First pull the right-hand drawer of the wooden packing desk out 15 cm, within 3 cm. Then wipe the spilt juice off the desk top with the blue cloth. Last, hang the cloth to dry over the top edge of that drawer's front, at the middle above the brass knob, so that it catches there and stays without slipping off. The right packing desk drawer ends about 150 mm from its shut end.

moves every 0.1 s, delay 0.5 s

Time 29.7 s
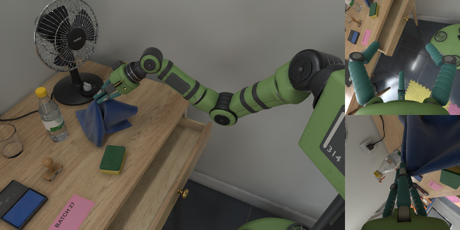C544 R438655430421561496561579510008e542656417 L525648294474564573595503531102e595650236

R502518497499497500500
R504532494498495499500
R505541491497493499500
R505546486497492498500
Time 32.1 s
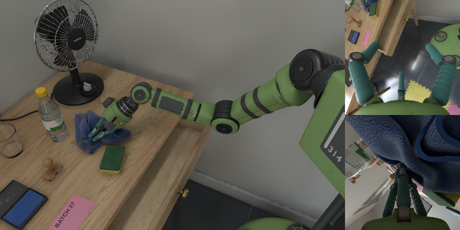C544 R431683412426562474558579521008e541658410 L525648294474564573595503531102e595650236

R511498524500501499500
R522492526500503499500
R527480529501506500500
R526467533502509500500
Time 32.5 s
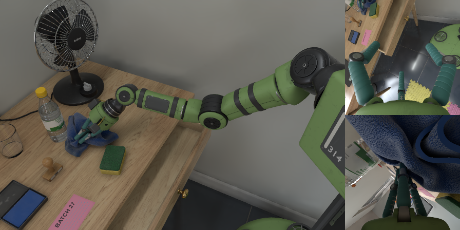C544 R420683410426562474558579521008e531650408 L525648294474564573595503531102e595650236

R524458535502510501500
R523456536502511501500
R522458534502511501500
R520460532502510501500
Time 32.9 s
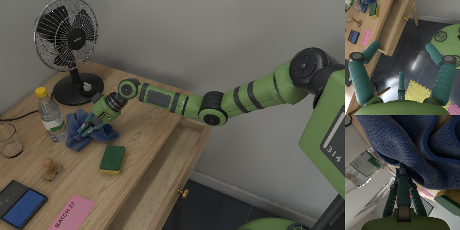C544 R424681418426562476559578520008e532650411 L525648294474564573595503531102e595650236

R517467526501508501500
R513474520501506501500
R508486512501504500500
R503494505
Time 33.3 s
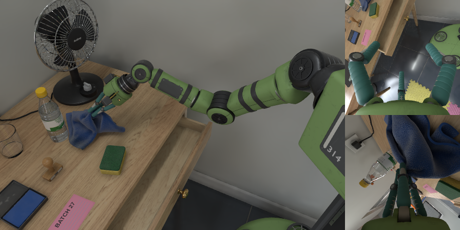C544 R432667430423562486560579514008e539654416 L525648294474564573595503531102e595650236

hold
hold
hold
hold
